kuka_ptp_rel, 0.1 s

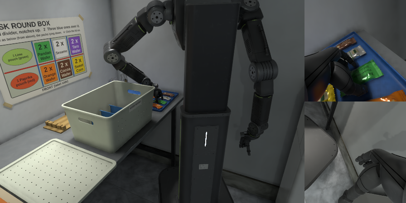R joints -42 6 5 50 -23 18 26, -40 -269 572, -21 0 -98, 98 0 -21, 81, tips 13 -10 103, 18 89 104, 3 90 105, -11 90 102, -24 88 86. L joints 18 56 -77 95 24 -10 42, 320 188 741, -14 -23 -96, -85 52 0, 33, tips 13 -8 104, 13 -71 105, 6 -36 63, -8 -34 56, -18 -33 50. Torso joints 841. Base. Camera -981 261 1317, 91 -1 -41, -3 -100 -3

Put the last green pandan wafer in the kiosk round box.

L: GRIP(33.0)
